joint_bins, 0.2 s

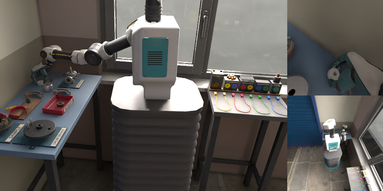R joints 53 21 35 23 -53 -16, 653 -452 15, 0 0 -100, 100 -8 0, 31, tips 15 23 124, 24 68 126, 7 70 125, -10 41 57, -21 40 52. Torso joints 358. Base. Camera 52 1002 727, -2 -88 -47, -100 0 4

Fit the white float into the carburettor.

123 130 149 126 113 134 43 128 128 128 128 128 128 128 128 128 127 129 128 128 128 128 128 128 128 128
